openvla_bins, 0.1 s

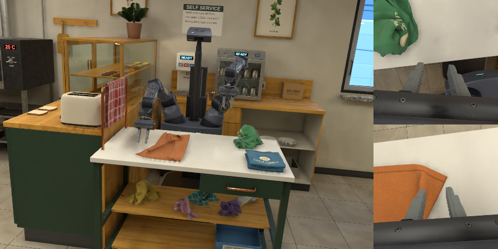R -253 93 1864, -12 97 -19, -99 -10 12, 34. L 269 -122 2157, -6 96 27, -95 -14 29, 40. Base. Camera 1452, 6 -96 -27

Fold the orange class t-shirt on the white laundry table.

127 135 126 128 128 128 78 128 128 128 128 128 128 93 128 128 128
